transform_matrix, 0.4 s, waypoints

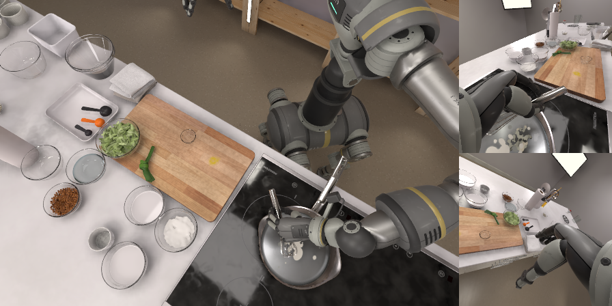R 539 42 369, 0 0 -100, 100 0 0, 81, tips 13 -10 103, 18 89 104, 3 90 105, -11 90 102, -24 88 86. L 450 496 108, 6 -58 -81, -99 -10 -1, 11, tips 13 -28 104, 20 -52 105, 6 -52 105, -9 -35 47, -18 -35 43. Camera 601 595 788, -8 -39 -92, -98 20 0
right matrix: 0.000 1.000 -0.001 0.539 1.000 0.000 0.001 0.042 0.001 -0.001 -1.000 0.369; gripper: 0.081; thumb: 0.013 -0.010 0.103; index: 0.018 0.089 0.104; middle: 0.003 0.090 0.105; ring: -0.011 0.090 0.102; little: -0.024 0.088 0.086
left matrix: 0.078 -0.995 0.063 0.450 -0.806 -0.101 -0.583 0.496 0.586 -0.005 -0.810 0.108; gripper: 0.011; thumb: 0.013 -0.028 0.104; index: 0.020 -0.052 0.105; middle: 0.006 -0.052 0.105; ring: -0.009 -0.035 0.047; little: -0.018 -0.035 0.043

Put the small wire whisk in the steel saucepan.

right matrix: 0.000 1.000 0.000 0.539 1.000 0.000 0.001 0.042 0.001 0.000 -1.000 0.370
left matrix: 0.149 -0.978 0.148 0.429 -0.703 -0.210 -0.679 0.518 0.695 -0.002 -0.719 0.084; gripper: 0.000; thumb: 0.017 -0.051 0.094; index: 0.018 -0.041 0.101; middle: 0.004 -0.040 0.099; ring: -0.009 -0.036 0.047; little: -0.018 -0.035 0.042
